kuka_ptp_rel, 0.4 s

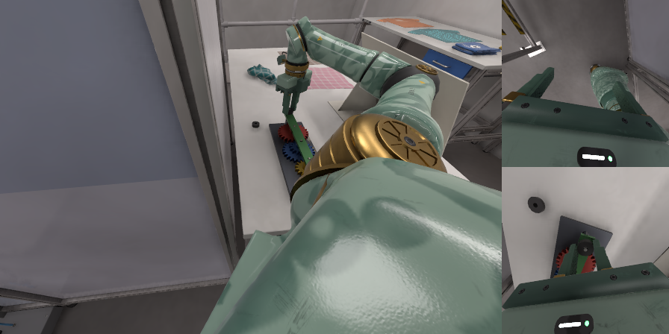R joints 118 108 -97 93 -137 123 146, 296 -651 937, -1 0 -100, -41 -91 1, 29. L joints 1 132 0 119 144 -73 44, 409 389 999, 1 0 -100, 0 -100 0, 110. Torso joints 249. Base. Head -62 48. Camera 141 -70 1281, 31 -59 -74, -88 -47 0

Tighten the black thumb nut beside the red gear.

R: PTP_REL {A1 0.16, A2 0.09, A3 -0.07, A4 0.17, A5 -0.18, A6 0.11, A7 1.72}
R: GRIP(15.1)
